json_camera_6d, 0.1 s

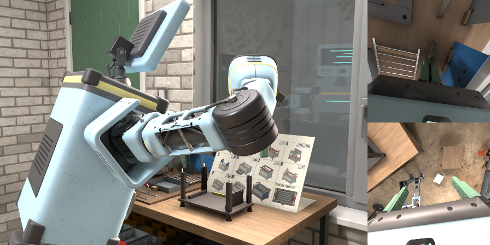R 171 69 971, 1 99 11, 46 10 -88, 110. L 12 217 1870, 0 99 12, 68 -8 73, 4. Base. Camera 482, 0 -99 -11
{"right": {"position": [0.171, 0.069, 0.971], "rotation": [0.887, -0.061, 0.458, 0.462, 0.096, -0.882], "gripper": 0.110}, "left": {"position": [0.012, 0.217, 1.870], "rotation": [-0.730, -0.082, 0.678, 0.683, -0.082, 0.726], "gripper": 0.004}, "base": [0.000, 0.000, 0.000]}

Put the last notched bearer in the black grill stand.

{"right": {"position": [0.171, 0.069, 0.970], "rotation": [0.887, -0.061, 0.458, 0.462, 0.096, -0.881], "gripper": 0.110}, "left": {"position": [0.014, 0.185, 1.849], "rotation": [-0.687, -0.087, 0.721, 0.726, -0.077, 0.683], "gripper": 0.000}, "base": [0.000, 0.000, 0.000]}
